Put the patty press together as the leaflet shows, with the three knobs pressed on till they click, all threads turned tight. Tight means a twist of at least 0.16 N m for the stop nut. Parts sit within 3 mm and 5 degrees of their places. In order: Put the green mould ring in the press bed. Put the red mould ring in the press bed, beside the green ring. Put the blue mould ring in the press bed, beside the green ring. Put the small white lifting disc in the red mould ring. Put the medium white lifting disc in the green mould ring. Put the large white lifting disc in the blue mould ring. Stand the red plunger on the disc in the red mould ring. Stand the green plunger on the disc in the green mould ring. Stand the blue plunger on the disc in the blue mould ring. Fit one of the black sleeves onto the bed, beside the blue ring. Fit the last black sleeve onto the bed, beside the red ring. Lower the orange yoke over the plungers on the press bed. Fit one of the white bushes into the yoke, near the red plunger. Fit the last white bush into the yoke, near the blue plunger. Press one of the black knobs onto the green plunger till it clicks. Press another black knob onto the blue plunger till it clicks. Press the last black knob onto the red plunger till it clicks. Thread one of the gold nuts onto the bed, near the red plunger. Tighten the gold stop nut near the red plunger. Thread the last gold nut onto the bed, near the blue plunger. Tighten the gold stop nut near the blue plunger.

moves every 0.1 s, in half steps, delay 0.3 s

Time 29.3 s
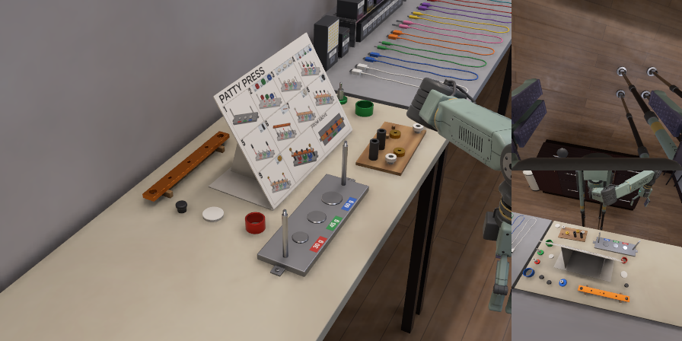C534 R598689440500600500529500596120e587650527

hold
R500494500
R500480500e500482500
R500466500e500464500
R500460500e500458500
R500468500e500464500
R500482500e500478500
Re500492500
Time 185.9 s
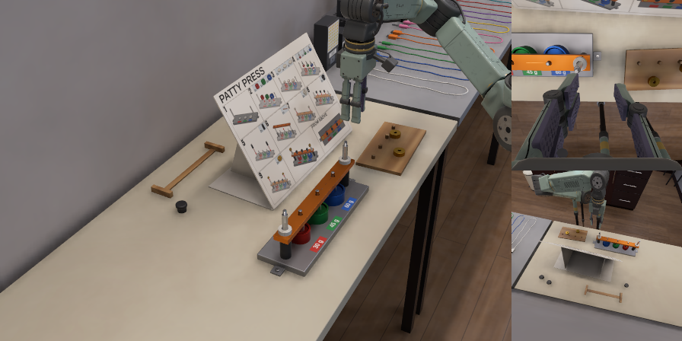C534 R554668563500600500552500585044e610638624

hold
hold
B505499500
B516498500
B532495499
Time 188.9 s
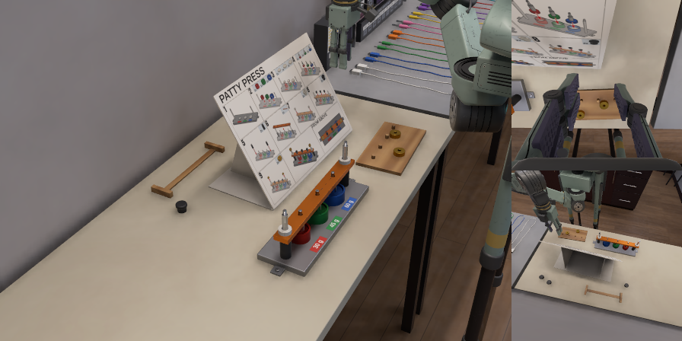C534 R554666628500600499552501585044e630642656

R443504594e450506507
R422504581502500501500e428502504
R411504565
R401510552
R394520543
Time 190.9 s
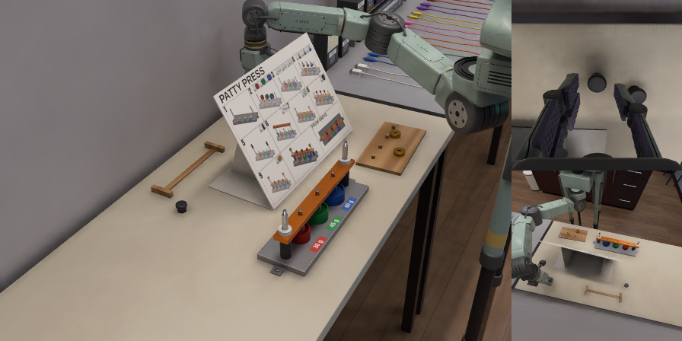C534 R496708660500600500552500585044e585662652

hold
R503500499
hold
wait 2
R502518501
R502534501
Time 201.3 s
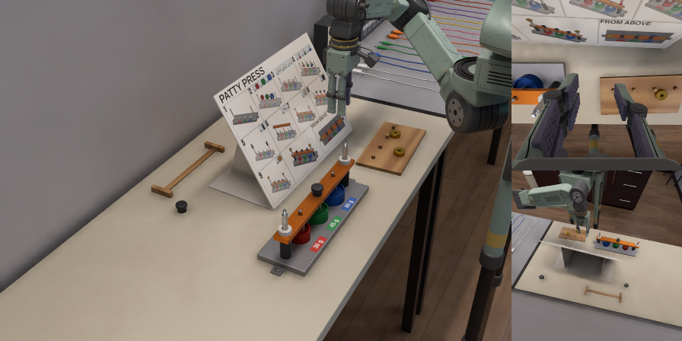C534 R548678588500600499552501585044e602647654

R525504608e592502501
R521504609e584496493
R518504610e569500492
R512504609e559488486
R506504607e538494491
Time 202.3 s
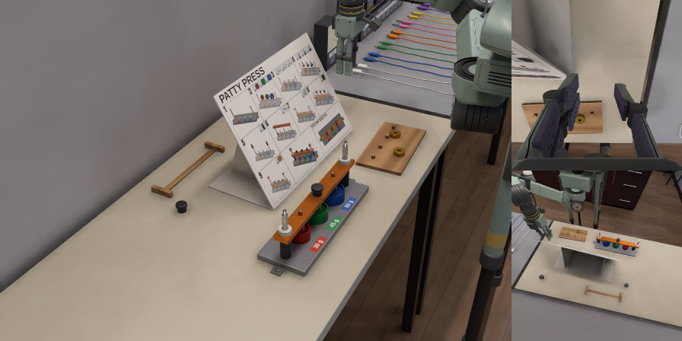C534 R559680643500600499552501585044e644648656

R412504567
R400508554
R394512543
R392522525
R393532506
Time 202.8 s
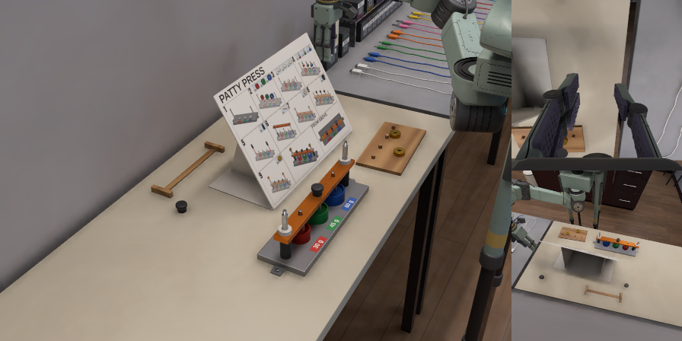C534 R545680670501600499552501585044e629650659

R401550484
R412564466
R436578465
R457586473
R476576484
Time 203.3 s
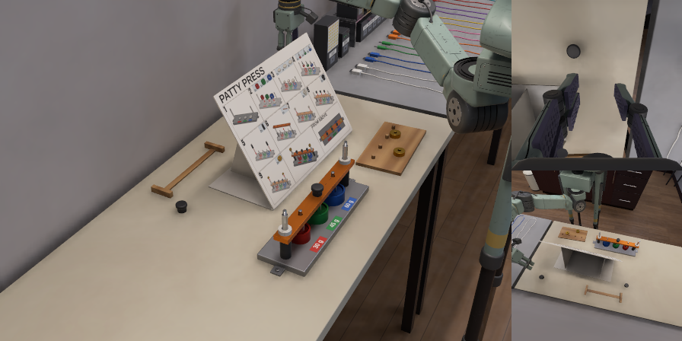C534 R521686676501600499552500585044e603653657

R490550494
R499526497
hold
hold
R498500499
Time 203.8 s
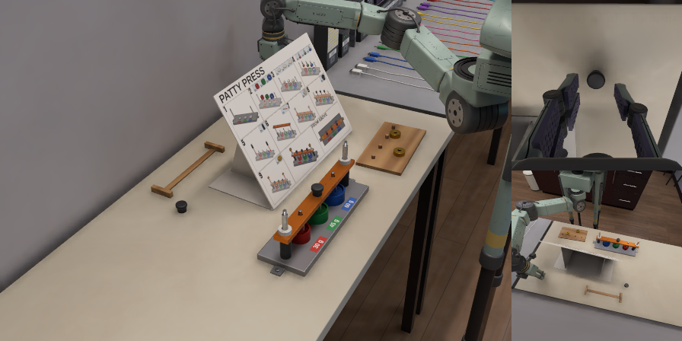C534 R509705670501600500552500585044e597661657

R498504499
R498520499
R499534497
R498536499
R498530499
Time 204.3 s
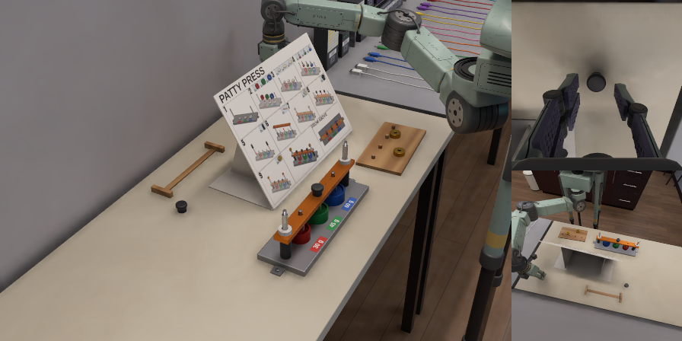C534 R509708670500600500552500585044e597662658

R500518500
hold
hold
R501498498500500500460
R501498498500500500460
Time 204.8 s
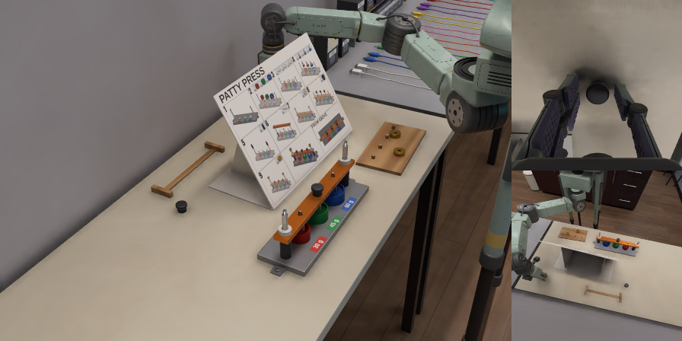C534 R509716670500600500552500585044e597666658

R500500500500500500460
R500500500500500500463
hold
R500500500
hold
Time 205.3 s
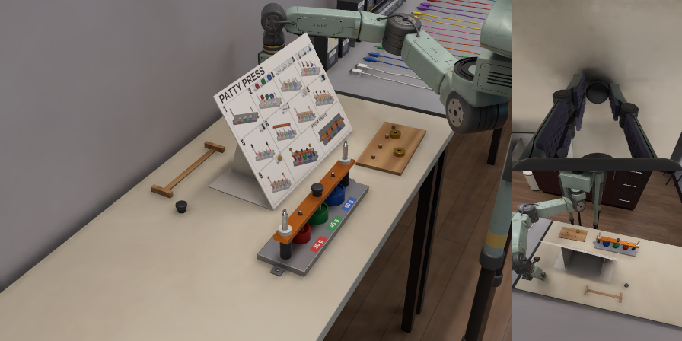C534 R509715670500600500552500585026e598666658

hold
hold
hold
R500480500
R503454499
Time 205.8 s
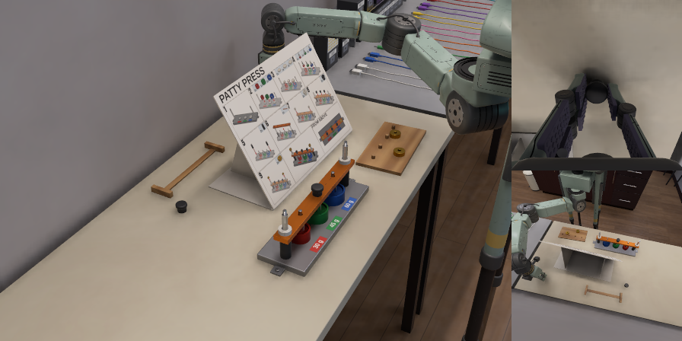C534 R509715670500600500552500585025e598666658

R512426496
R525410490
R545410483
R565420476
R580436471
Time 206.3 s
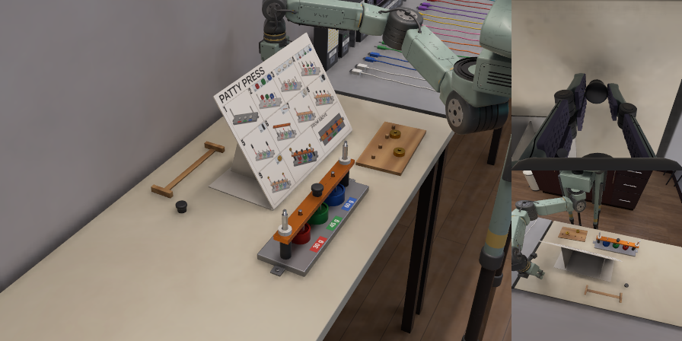C534 R510704669500600500552500585026e598661658

R592448467
R598460462
R599466459
R593470448
R583472435e572482491
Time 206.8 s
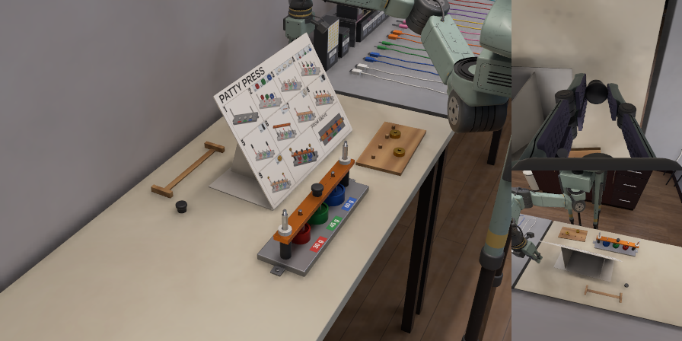C534 R530686662499600501552499585025e614652659

R566474422e554478488
R551476410e537478488
R535478398e518474487
R521482390
R508484390
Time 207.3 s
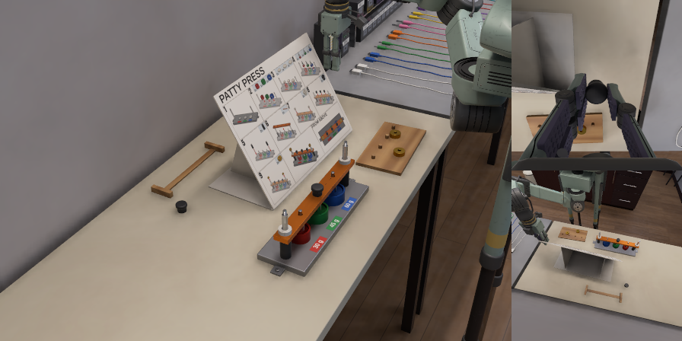C534 R550679647499600501552499585025e635647658

R500488389
R491490389e461460483
R485492387e440472488
R480492390e419490495
R476494390e401502496
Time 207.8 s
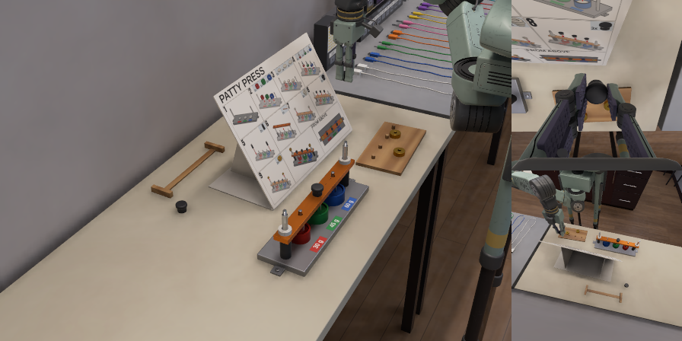C534 R555674616500600501552499585025e634639654

R473496391e390506490
R473496391e388504479
R473494391e385504469
R471494391e383506460
R473496391e391500448
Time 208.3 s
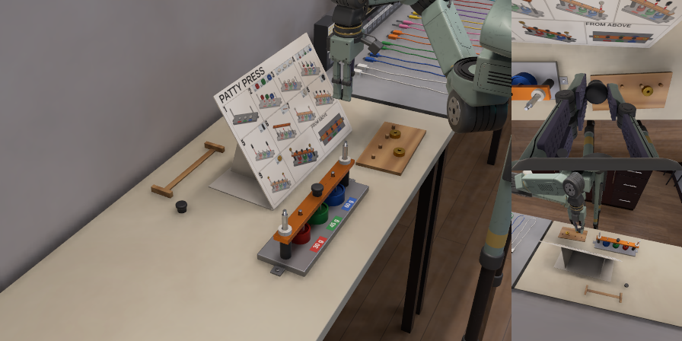C534 R550672587500600501552499585025e612635651

R473498391e397500439
R472506393e405502436
R474518400e407516435
R477542414e420530446
R483562433e443532463
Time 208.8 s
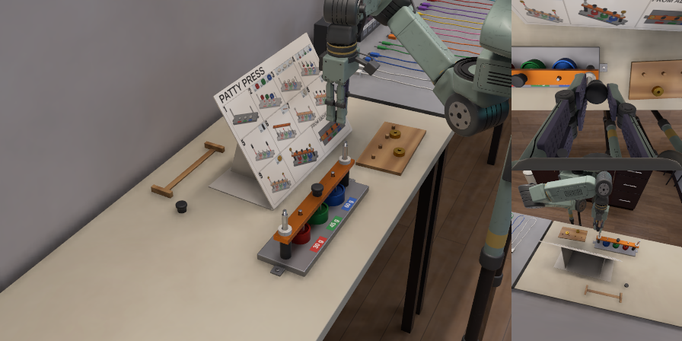C534 R542671558501600501552499585025e582635638

R489564462
R497550486
R500528500
hold
hold
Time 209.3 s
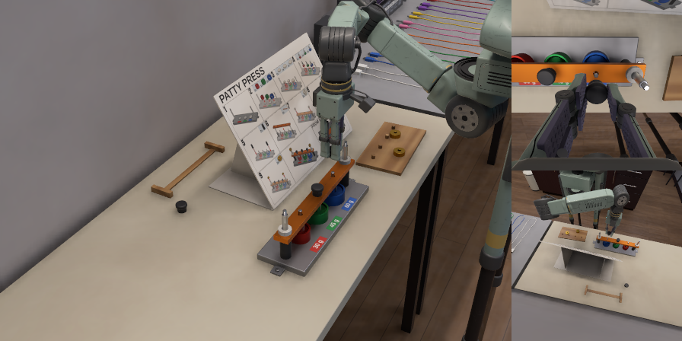C534 R538682541500600501552499585025e563640625

hold
R499518502
R499534502
R499540502
R499534502
R499530502
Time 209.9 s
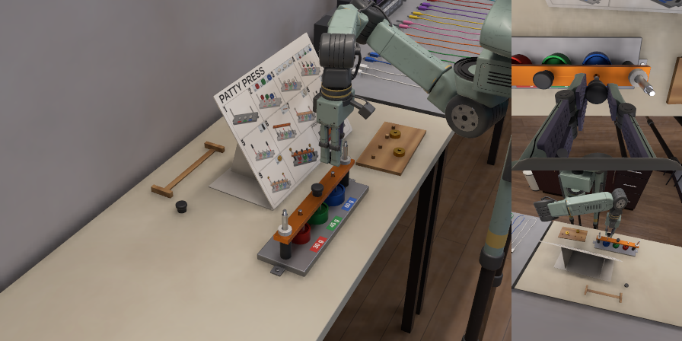C534 R538687541500600500552500585025e563642626

R500528500
R500526500
R500528500
R500528500
hold
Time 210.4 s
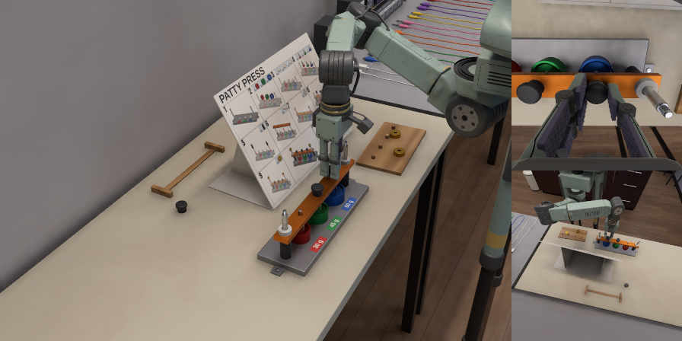C534 R538695541500600500552500585025e562646627

hold
R499516502
R499508502
R499502502
R499498502498500499510
hold
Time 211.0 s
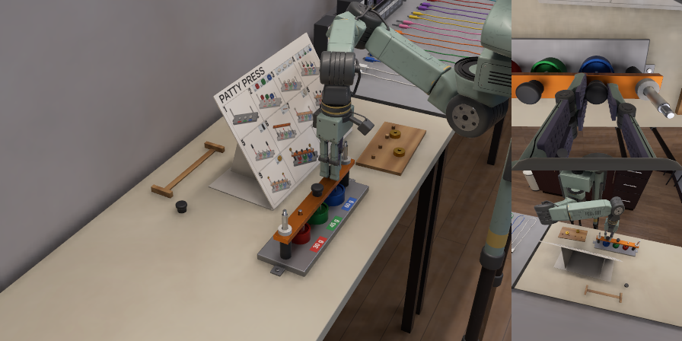C534 R538695541499600500552500585025e562646627

R500498500
hold
R500496500
R500482500
R499464502500500500509
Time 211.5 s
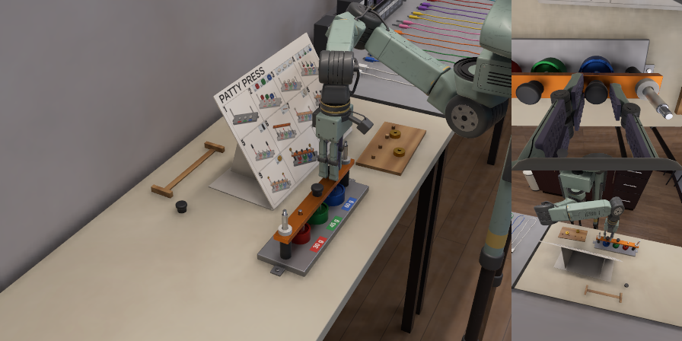C534 R538695541500600500552500585035e562646627

R496442511
R490426526
R481426549
R475434565
R471446577
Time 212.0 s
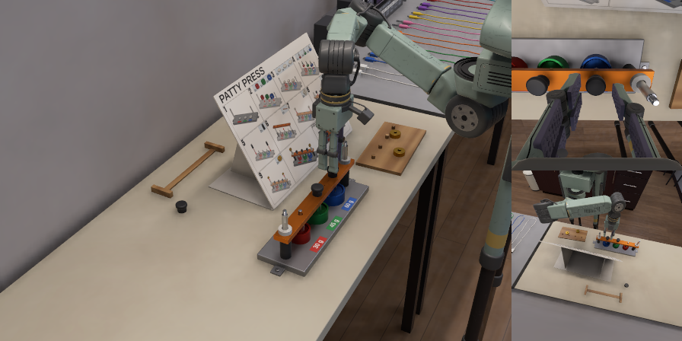C534 R538687542500600500552500585042e563643627

R469454580
R469462582
R473472575
R479488556
R486502535
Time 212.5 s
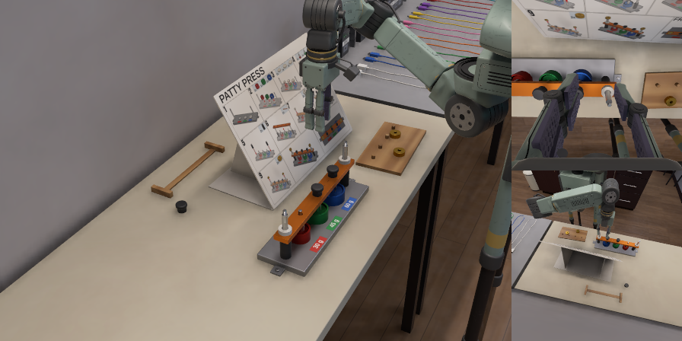C534 R531671559500600499552501585044e571642634

R494508515
hold
hold
hold
R500500500 B499501500
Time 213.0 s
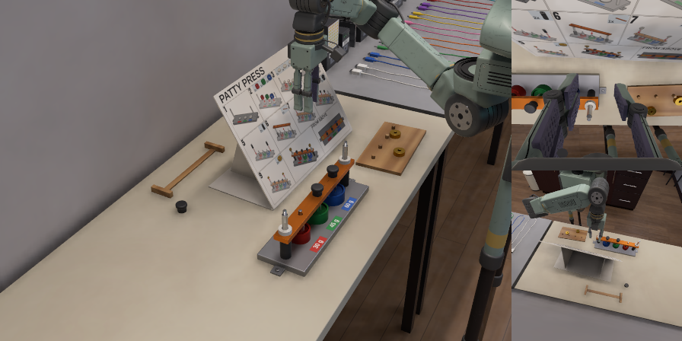C534 R526668572500600499552501585044e575644639

B499503500
B498506500
B498510500
B497514500
B496517500
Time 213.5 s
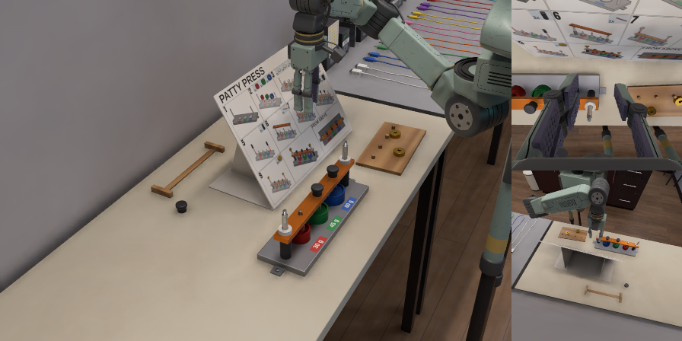C534 R526668572500600499552500585044e575644638

B495520500
B494523500
B494526500
B493529500
B493531500
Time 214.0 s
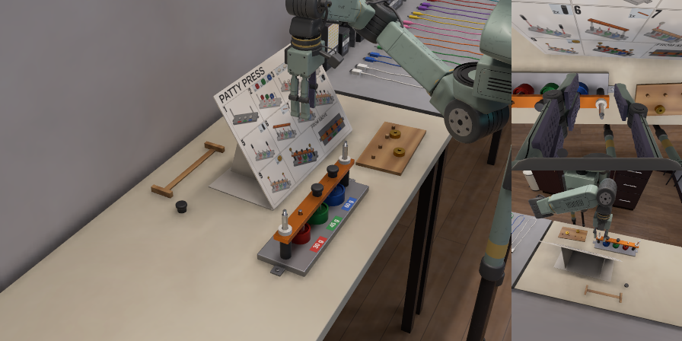C534 R524668564500600499552500585044e572644631

B492533500
B492536500
B491539500
B490540500
B490541500
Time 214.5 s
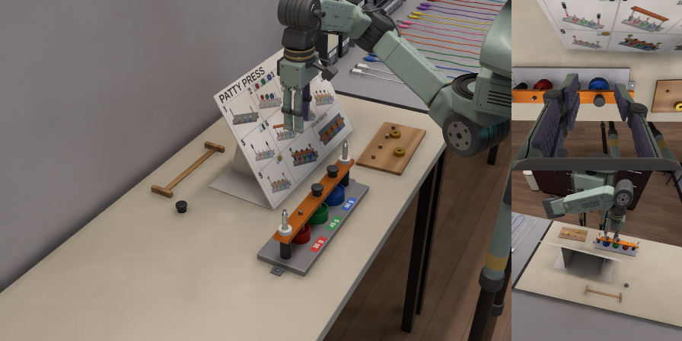C534 R519668549500600500552500585044e567644615

B490543499
B490544500
B489546500
B489546500
B489546500
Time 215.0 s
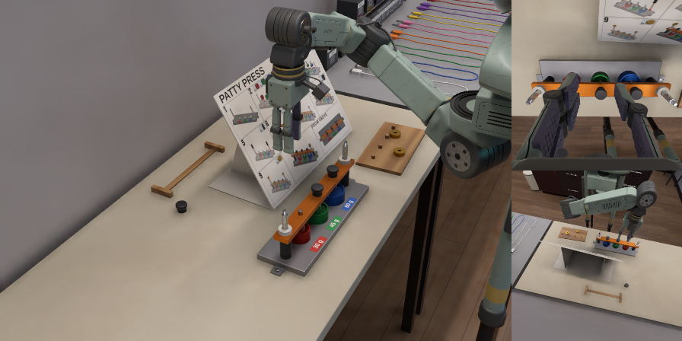C534 R512668527500600500552500585044e561644594

B489545500
B489545500
B489545500
B489545500
B490544500
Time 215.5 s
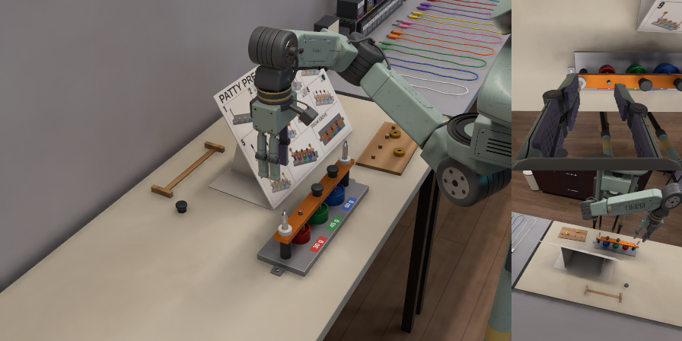C534 R505668506500600500552500585044e553644570

B491542500
B491540499
B491538499
B491537500
B491535500
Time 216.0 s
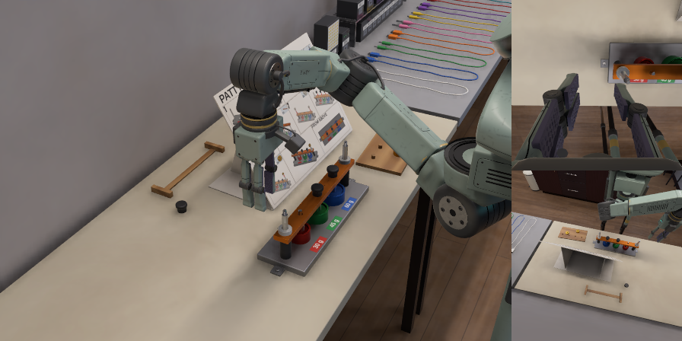C534 R498668482500600500552500585044e545644547

B492533500
B493530500
B494527500
B494524500
B495520500
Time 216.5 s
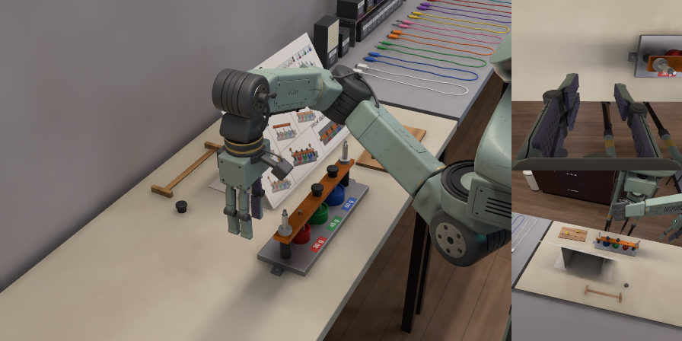C534 R491668462500600500552500585044e540644529

B496517500
B497514500
B497511500
B498508500
hold
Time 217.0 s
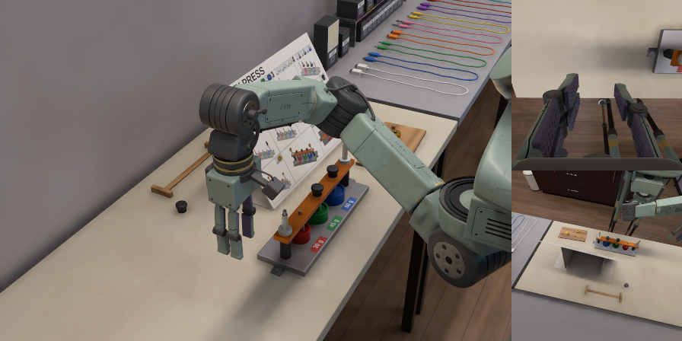C534 R487668450500600500552500585044e536644517

hold
hold
hold
hold
hold
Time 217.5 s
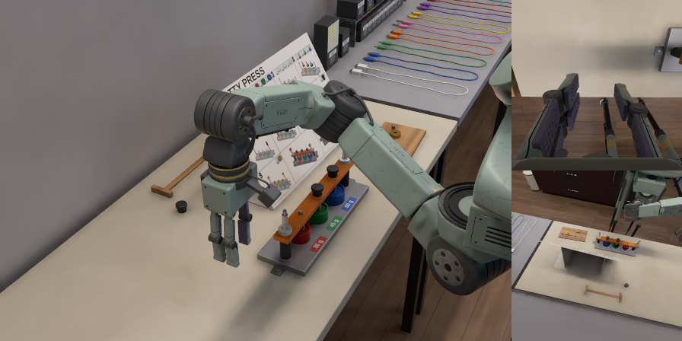C534 R486668446500600500552500585044e534644513

hold
R494494515
R487490534e521486508
R475500559e534486517
R468516578e533504525
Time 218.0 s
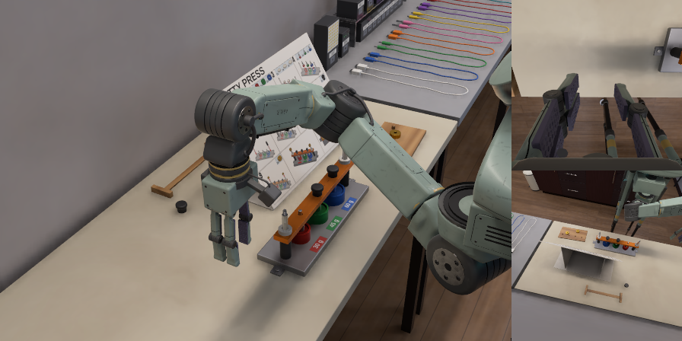C534 R486668447500600500552500585044e535644513

R462532588e527522530
R461540592e533510525
R464538589e530508522
R466536588e520518520
R463542591
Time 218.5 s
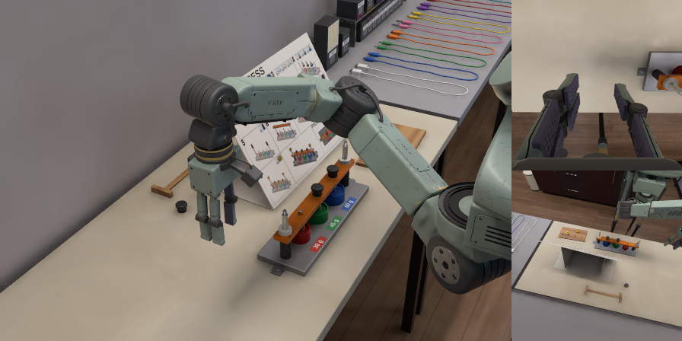C534 R478672465500600499552501585044e541645518

R461542590
R461540590e512504509
R462540588e511496504
R463538591
R463540591
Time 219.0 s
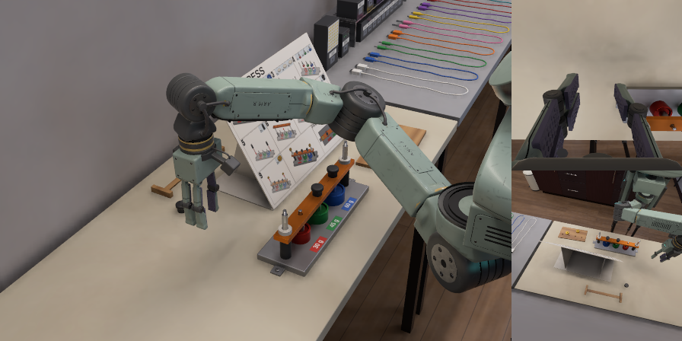C534 R469681487500600499552501585044e546650524

R461542590
R462540588
R462540588
R462542588
R462546584
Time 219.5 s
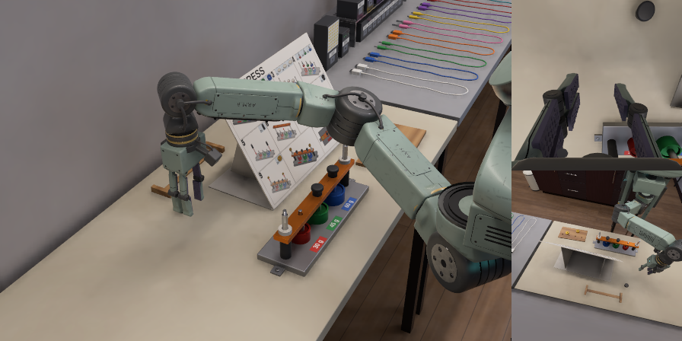C534 R458693513501600499552501585044e545654525

R466546573
R477542549
R488534525
R495520509
hold
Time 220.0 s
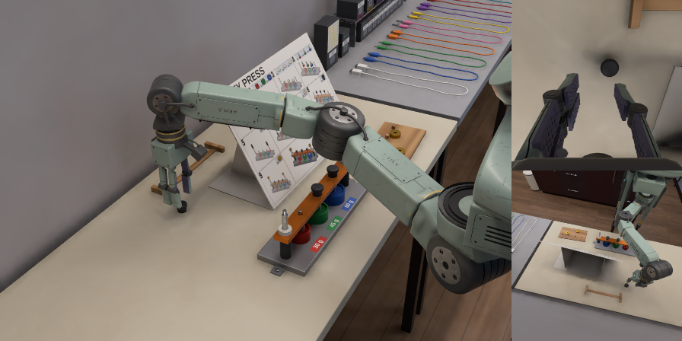C534 R449705535501600499552501585044e537660522

hold
hold
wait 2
R501508509
R504518519
R502524516
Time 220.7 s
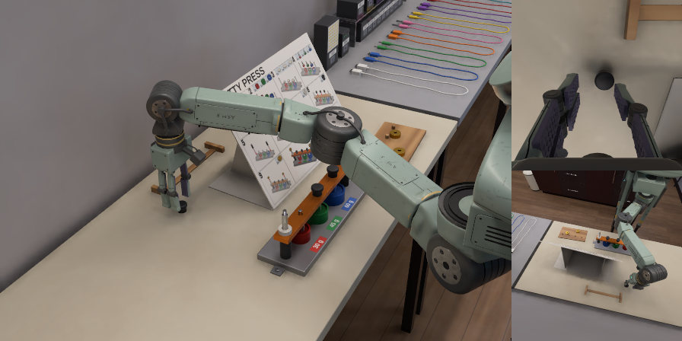C534 R448708537500600500552500585044e536663522

R502522507500500500491
R499520502
R500520500
R500514500
R500506500
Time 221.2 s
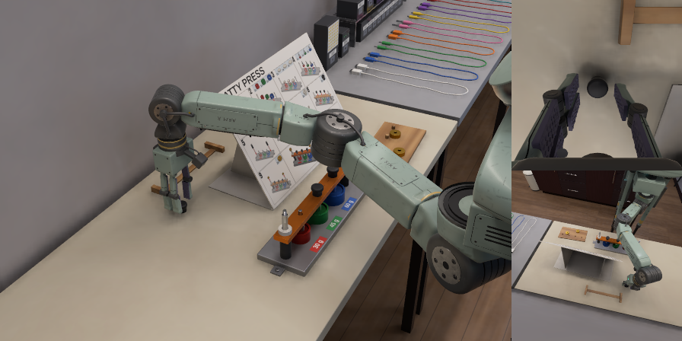C534 R449712540500600499552501585044e537665523

hold
R500500500500500500465
hold
hold
hold
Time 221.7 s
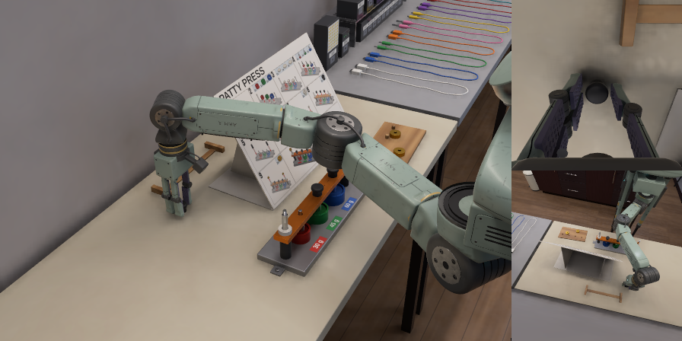C534 R449715540500600500552500585035e537666523

hold
hold
hold
hold
hold
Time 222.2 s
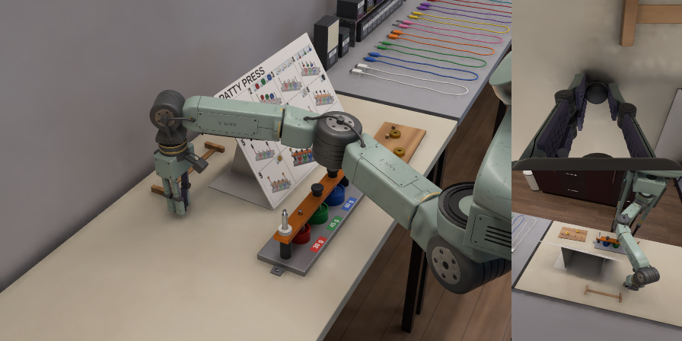C534 R449715540500600500552500585025e537666523

hold
R501480498
R506458496
R527438485
R550430474
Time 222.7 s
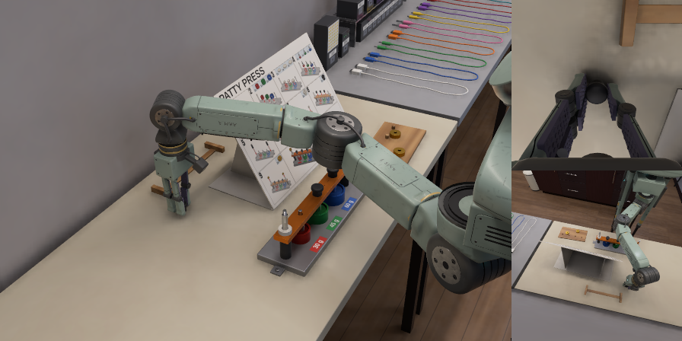C534 R449715540500600500552500585025e537666523

R571436465
R585448457
R591460453
R591466453
R593468452
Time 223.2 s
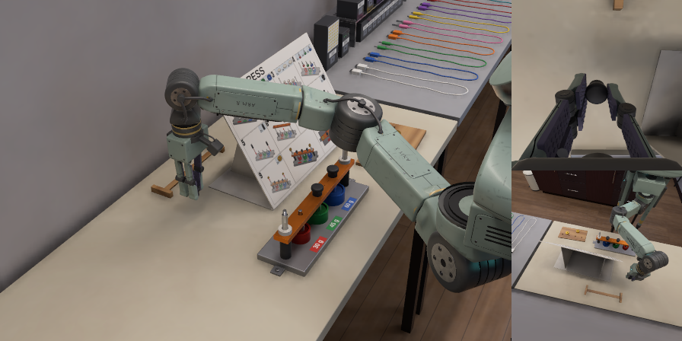C534 R458700535499600500552500585025e547659527

R593468452
R596466451
R594468450
R593470452
R593470452
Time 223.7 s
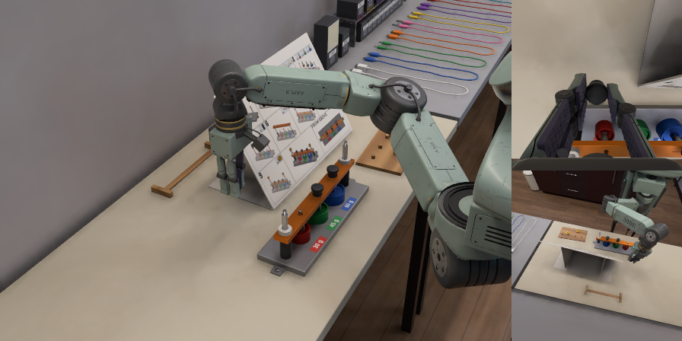C534 R485690521499600501552500585025e569654533

R593474452
R585484456e567490493
R559504469e556484489
R532520484e544478487
R511518494e521484491
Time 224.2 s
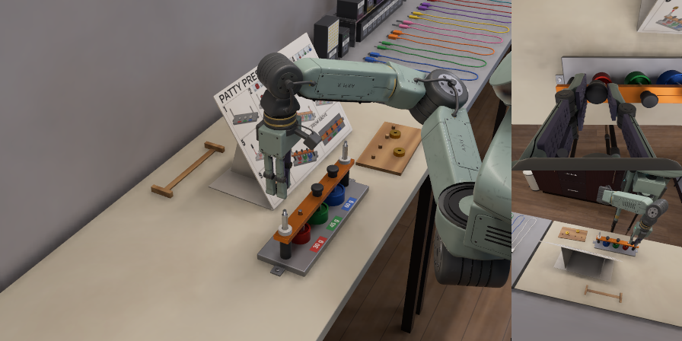C534 R509683508499600500552500585025e590651534

hold
hold
hold
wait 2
R499502502
hold
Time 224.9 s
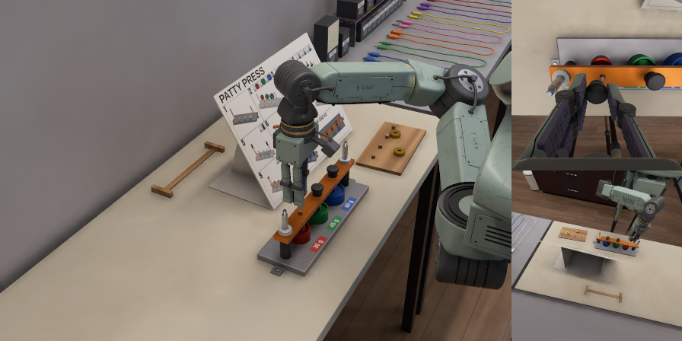C534 R516685505500600500552500585025e599647532

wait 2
R504512506
R508526512
R507528509
R503524503
R500522500
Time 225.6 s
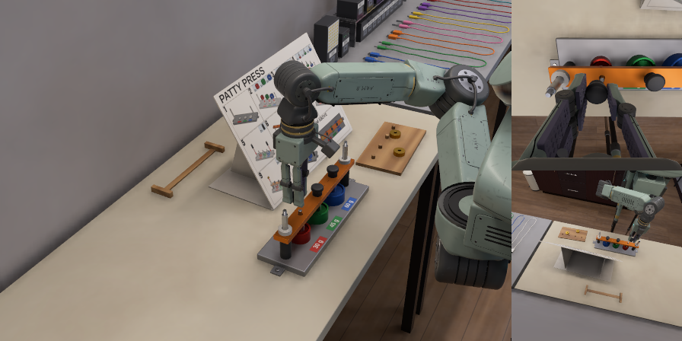C534 R515686505500600500552500585025e599648532

R500524500
R500524500
R500522500
R500520500
R500528500
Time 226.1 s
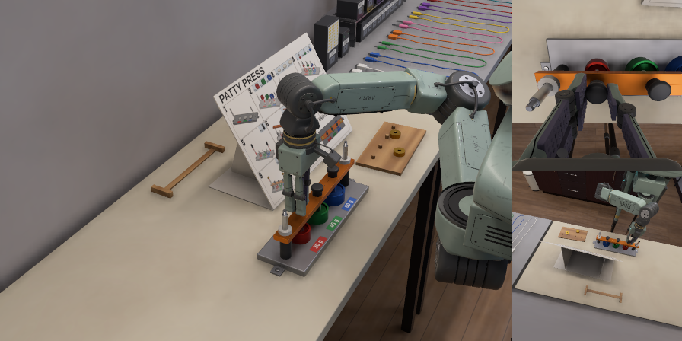C534 R517693507500600500552500585025e601652533

hold
R499528502
hold
hold
R500516500
